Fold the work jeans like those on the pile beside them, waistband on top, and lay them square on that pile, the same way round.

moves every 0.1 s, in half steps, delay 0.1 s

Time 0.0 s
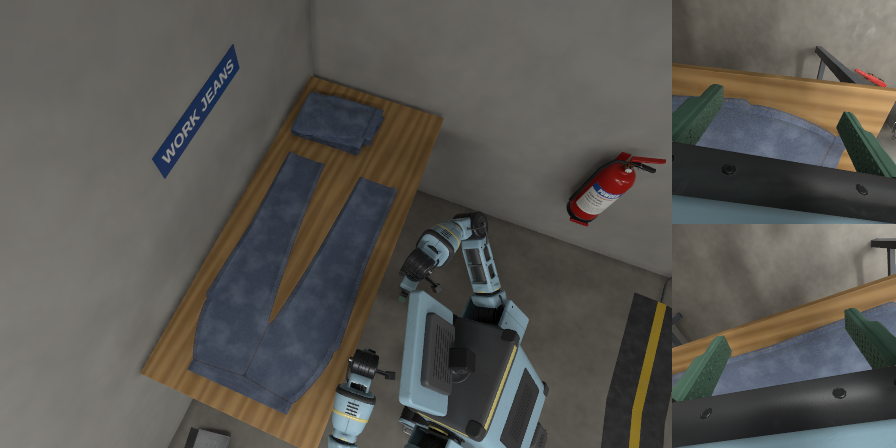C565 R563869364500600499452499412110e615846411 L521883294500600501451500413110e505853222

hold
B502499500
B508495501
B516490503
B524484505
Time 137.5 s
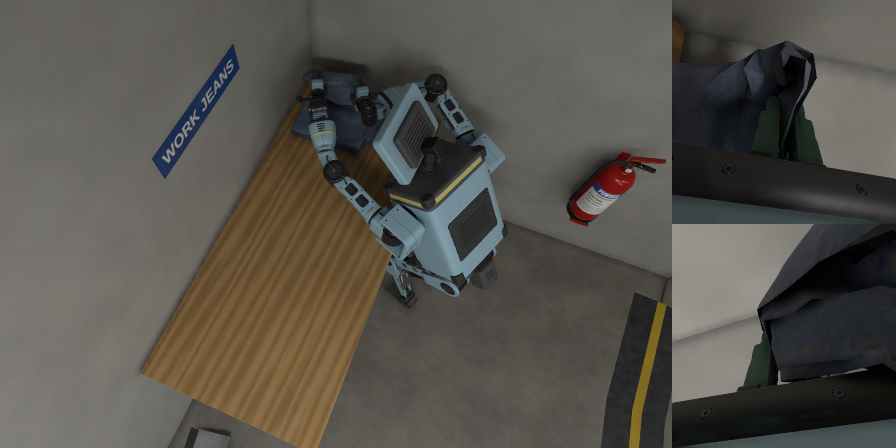C565 R520880603473510596497599489012e605867584 L476880616490512599504401513010e501888489

R488524472488500506500 L487520471488500506500
R488520469489500505500 L486518468488502506500
R486520468489500505500 L486518468486502505500
R486520468489500505500 L488520469486500505500
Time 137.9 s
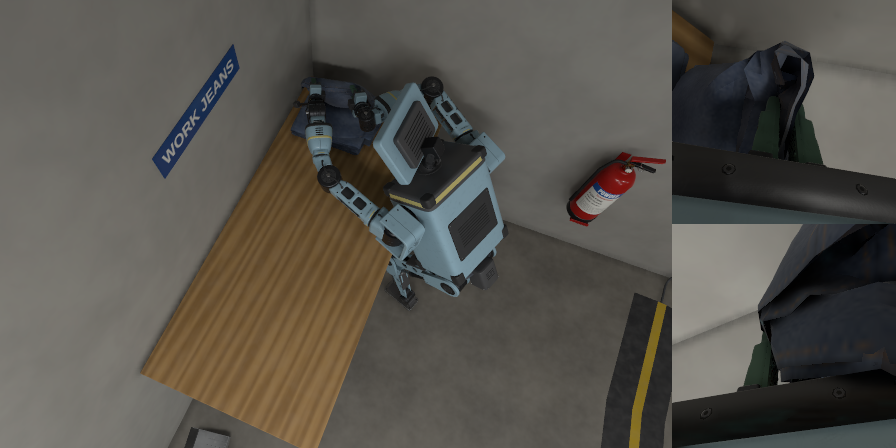C565 R517885597472517594493598480012e601870582 L474884610490521597508403522010e495888483

R488520469488500506500 L488518472488500506500
R488520472488500506500 L489518475489500505500
R489522475489500505500 L490520476489500505500
R490522476489500505500 L490520476488500506500
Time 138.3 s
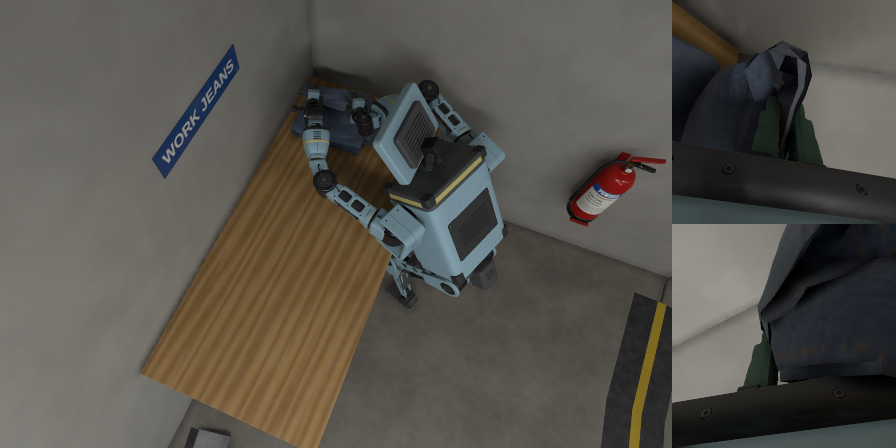C565 R514890591471525593489595471012e597873580 L471889604489529595512405530010e490888477

R491522479489500505500 L489520477489500505500
R491522479489500505500 L492518480489500505500
R491522479489500505500 L491520481489500505500
R491520481489500505500 L493518483492500504500
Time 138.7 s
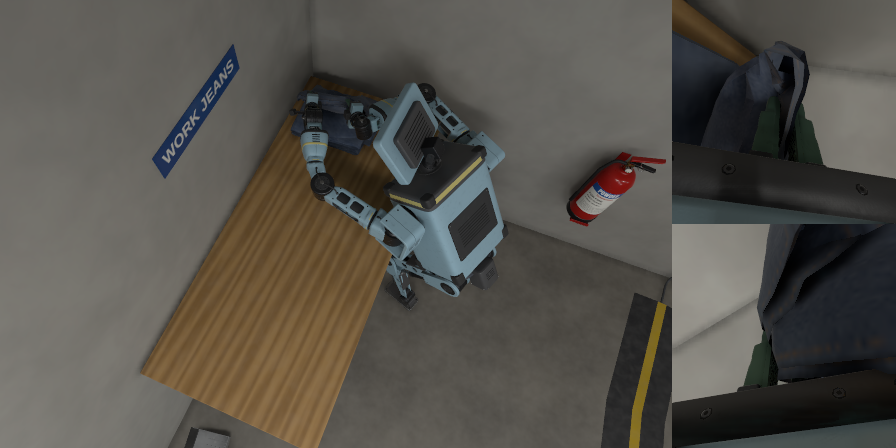C565 R512895586471531590486592464012e594876579 L469893599487536592515409538010e488888474

R492520484492500504500 L492518484492500504500
R493520485492500504500 L493518485492500504500
R493518485492500504500e492504494 L495516486492500504500
R495514486492500504500 L494514488493500503500
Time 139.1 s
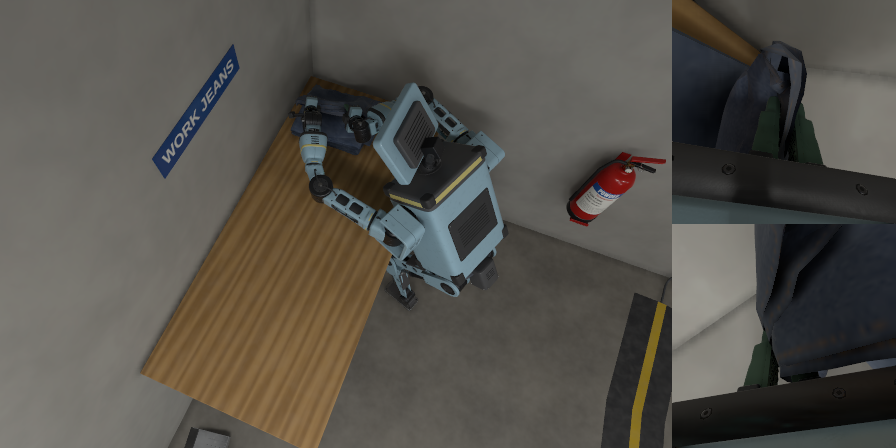C565 R511899583470536588483589458012e592880578 L468898596486541590518412543010e486888471

R499508492 L496506492
R500504497 L500502497497500500500
hold
hold
